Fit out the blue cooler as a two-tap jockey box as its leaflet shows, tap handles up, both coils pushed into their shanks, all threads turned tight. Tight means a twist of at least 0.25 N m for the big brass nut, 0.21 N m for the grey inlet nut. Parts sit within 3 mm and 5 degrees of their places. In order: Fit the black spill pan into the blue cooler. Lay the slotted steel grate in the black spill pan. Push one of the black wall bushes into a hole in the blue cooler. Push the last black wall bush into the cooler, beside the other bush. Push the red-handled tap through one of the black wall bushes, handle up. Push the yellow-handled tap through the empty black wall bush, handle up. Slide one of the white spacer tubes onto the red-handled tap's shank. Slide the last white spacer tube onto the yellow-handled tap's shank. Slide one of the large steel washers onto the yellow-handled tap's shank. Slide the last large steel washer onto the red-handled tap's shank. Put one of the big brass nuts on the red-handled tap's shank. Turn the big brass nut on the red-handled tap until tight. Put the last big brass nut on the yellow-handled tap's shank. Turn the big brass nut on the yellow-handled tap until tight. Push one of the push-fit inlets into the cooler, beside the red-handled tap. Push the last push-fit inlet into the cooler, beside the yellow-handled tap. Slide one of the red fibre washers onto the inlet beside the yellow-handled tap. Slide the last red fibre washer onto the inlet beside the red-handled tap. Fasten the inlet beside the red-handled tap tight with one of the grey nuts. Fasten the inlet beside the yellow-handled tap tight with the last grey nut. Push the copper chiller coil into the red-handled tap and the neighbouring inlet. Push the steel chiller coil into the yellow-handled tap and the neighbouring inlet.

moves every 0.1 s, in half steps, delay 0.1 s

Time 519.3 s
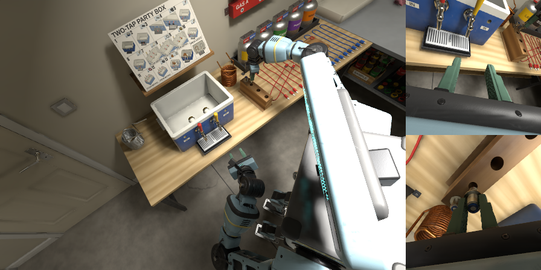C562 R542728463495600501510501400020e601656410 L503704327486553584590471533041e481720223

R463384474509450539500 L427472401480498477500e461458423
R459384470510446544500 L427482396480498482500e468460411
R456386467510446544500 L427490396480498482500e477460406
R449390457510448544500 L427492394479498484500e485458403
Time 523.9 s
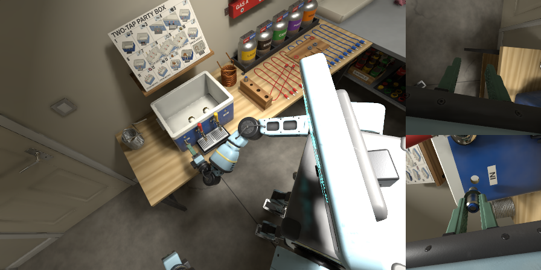C562 R446733354443499582500600501020e525693354 L437698225452587515462465585041e492672148

R503506523501496503500
R496502514
hold
hold
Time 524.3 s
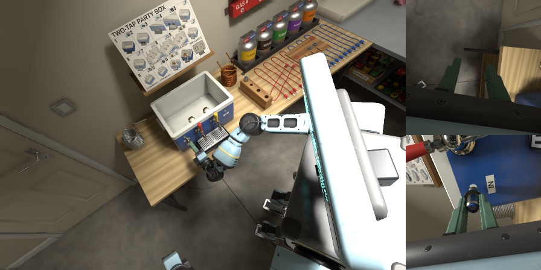C562 R446733357442498581498600501020e526694356 L437698225452587514462465585041e492672148

hold
R499500502
hold
R496500505
R495500506
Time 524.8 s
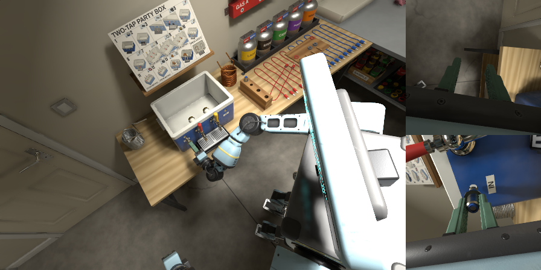C562 R445733358442498581498600501020e526694356 L437698225452587514462465585041e492672148

R496500509
R496500509
R493498510
R493498510
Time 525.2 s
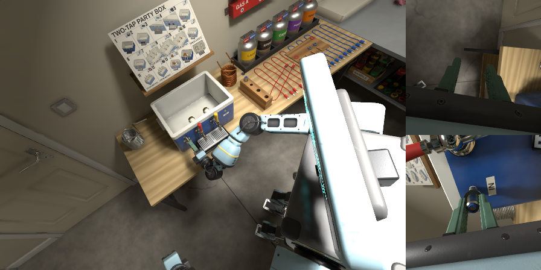C562 R444733360442498581498600501020e526693357 L437698225452587514462465585041e492672148

R494500508
R496500509
R495500511
R495500511
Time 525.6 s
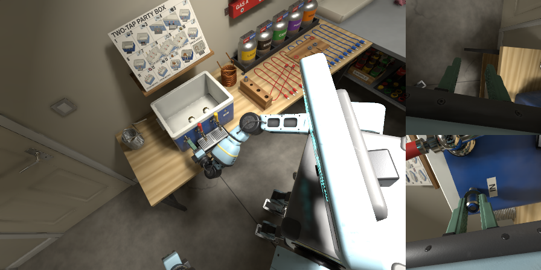C562 R443733362441498581498600501020e526693357 L437698225452587514462465585041e492672148

R495500511
R495500511
R495500511
R495500511e496492498
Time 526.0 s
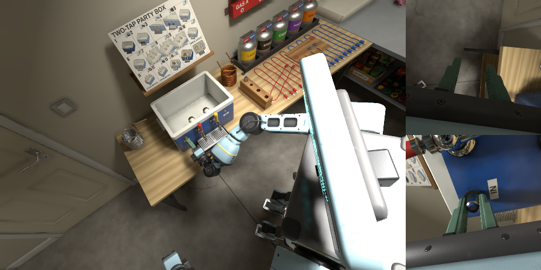C562 R441733363441498581498600501020e526693357 L437698225452587514462465585041e492672148

R495500511
R495500511
R495502511
R495502511
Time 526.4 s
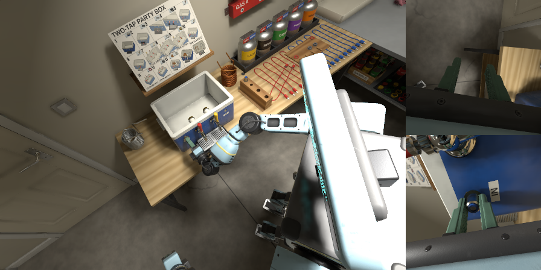C562 R440733366441498581498600501020e526692357 L437698225452587514462465585041e492672148

R497500512
R502500501500500500500
hold
hold
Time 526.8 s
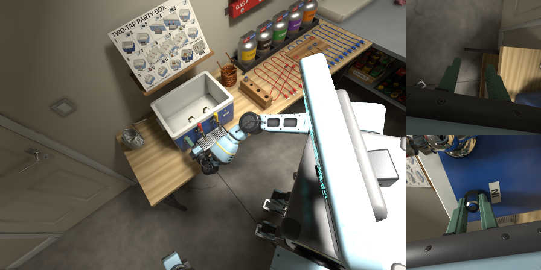C562 R440733366441498581498600501020e526692357 L437698225452587514462465585041e492672148

hold
hold
hold
R500500500
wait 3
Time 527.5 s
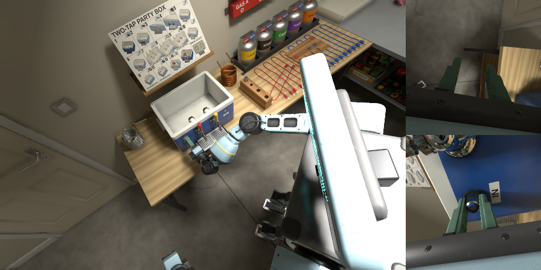C562 R440733366441498581498600501020e526692357 L437698225452587514462465585041e492672148

R502500501500500500518
hold
hold
hold
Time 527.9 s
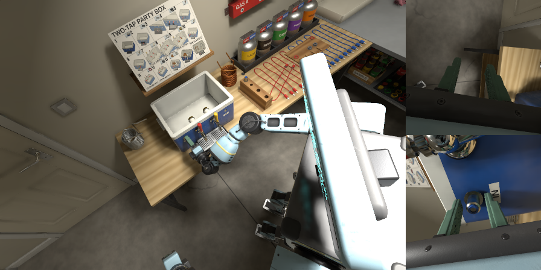C562 R440733366441498581498600501038e526692357 L437698225452587514462465585041e492672148

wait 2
R514502480498500499500
R529498461
R535478452496500498500
R531450457492498498500
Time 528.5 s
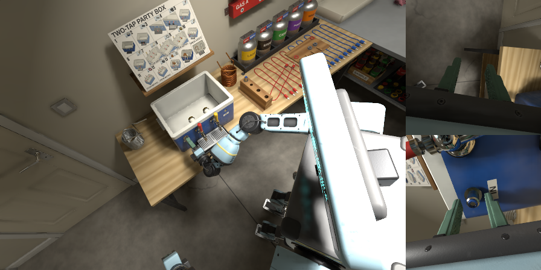C562 R445731359441500581499600499038e526692359 L437698225452587514462465585041e492673148

R515418476486496496500e499440541
R501396498484496493500e502422549
R494384508482496492500e506418549
R494384508482496492500e510424544
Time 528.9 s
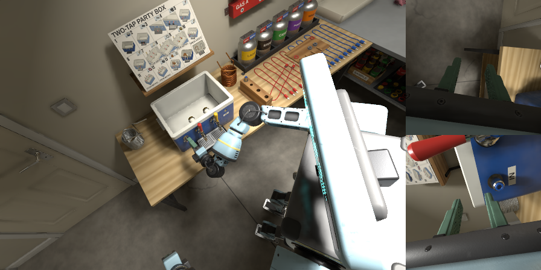C562 R446714357439510579503599490038e527677368 L437698225452587515462465585041e492672148

R499386511482496492500e516428542
R505388518480496491500e523432546
R519396535478496490500e537436554
R533412553476496489500e551446563
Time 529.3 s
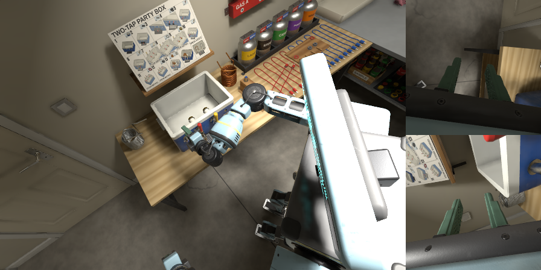C562 R448687361438528573511596473038e532662378 L437698225452587515462465585041e492672148

R551434572477498487500e566460572
R566462583478500486500e578476575
R573482591478502486500e588488573
R575492591480504486500e591494566
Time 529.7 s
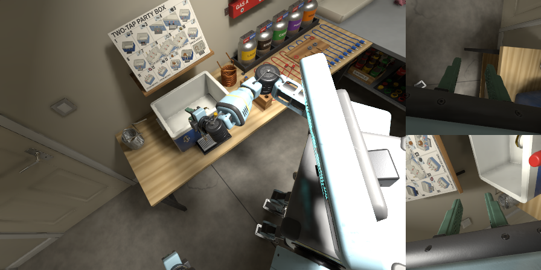C562 R459678375440544567520589460038e549656394 L437698225452587515462465585041e492672148

R574510593476508485500e589502556
R571524590473510481500e582506546
R553548572468516474500e550510525
R532570550465522471500e513516506
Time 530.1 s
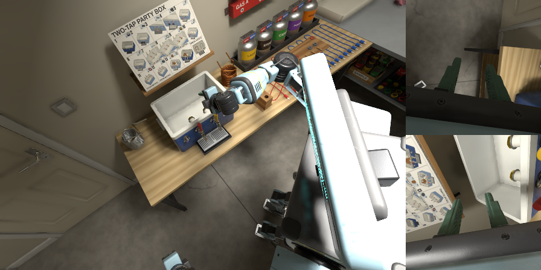C562 R475681394451562561527577443038e565657404 L437698225452587515462465585041e492672148

R514566528470520475500
R503554512478516481500
R502528505
hold
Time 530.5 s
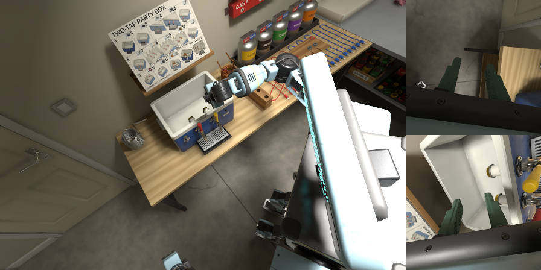C562 R477693400470581551530559425038e563660403 L437698225452587514462465585041e492672148

R502500501500500500500
hold
B501499499
B505496493
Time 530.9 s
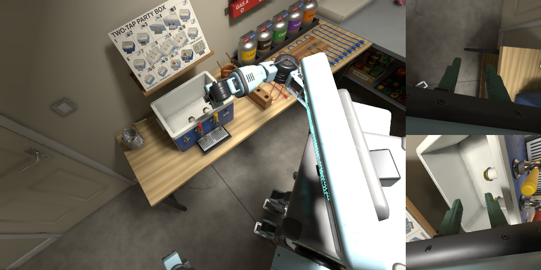C562 R478694400471581551530559425038e563661403 L437698225452587515462465585041e492672148

B512488481
B520480467
B526473456
B530469450
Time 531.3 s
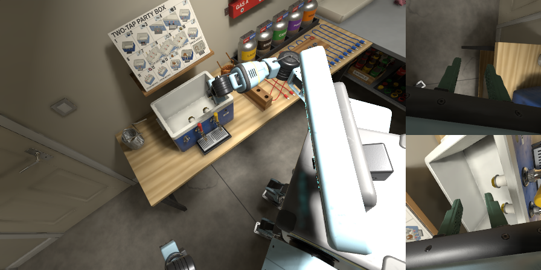C562 R485693414474580554524559423038e572660414 L432698242453587518468464588041e478672166

B531468449
R501498498 B529470452
B524475459
B517481470
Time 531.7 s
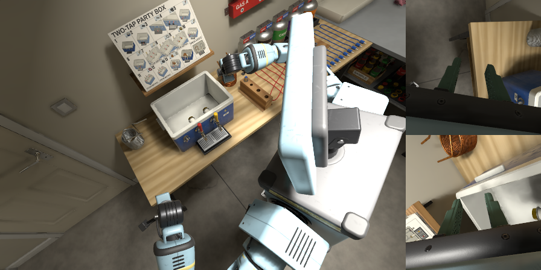C562 R504694447483581556512559420038e588660430 L424698286457587525483465592041e460673199

B509490484
hold
hold
hold
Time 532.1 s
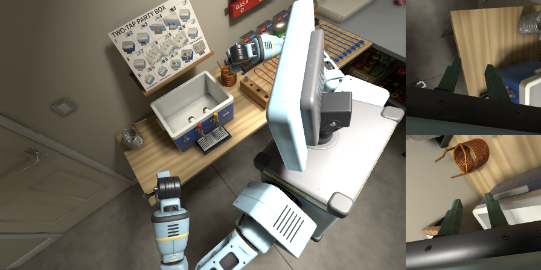C562 R508694453485581557509559419038e591660433 L424698294458587526485465593041e457673205

hold
hold
hold
hold
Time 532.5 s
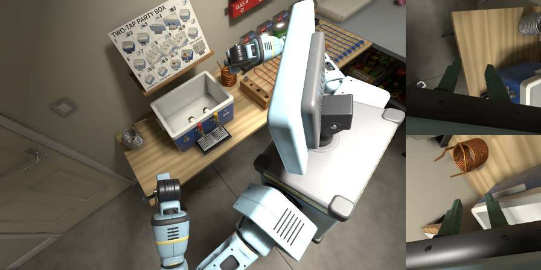C562 R508694452485581557509559420038e591660433 L424698293458587526485465592041e457672205

hold
R516522514490502498500
R533546528478504494503
R549568542468504492500
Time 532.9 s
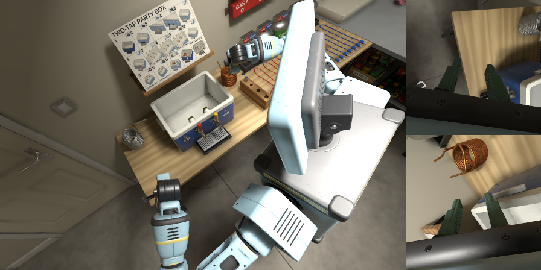C562 R510697454487584553509554417038e594662433 L424698293458587526485465592041e457672205

R555578547463506494500
R561582550461506493500
R561582550460506491504
R561582550460506491500
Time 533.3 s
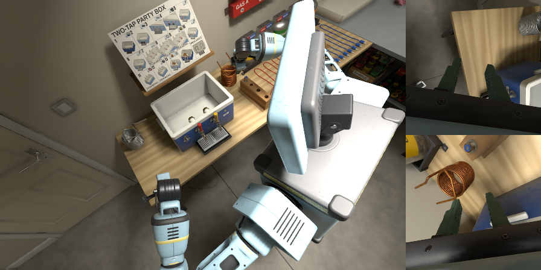C562 R522713464493595529508529405045e601669434 L424698293458587526485465592041e457672205

R557578548461506493500
R548564539468506494500
R534544527478504494500
R518522513488502497500
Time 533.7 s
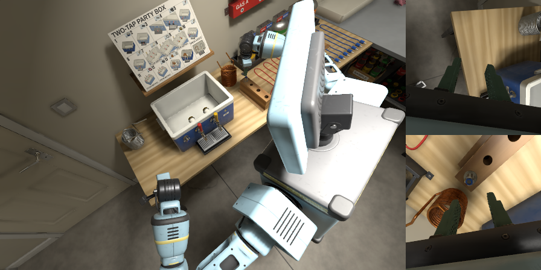C562 R534729474500600502504502400045e600674433 L424698293458587526485465592041e457672205

hold
R500500500
hold
R500506500
